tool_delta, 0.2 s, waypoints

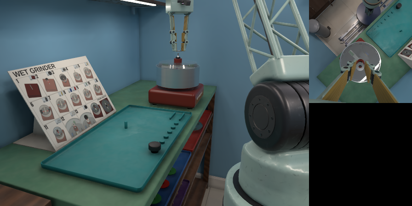R 126 111 1280, 1 100 -5, -96 0 -28, 35. Base. Camera 408, 0 31 95, 100 0 0

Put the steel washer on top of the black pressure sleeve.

R500501511500500500497
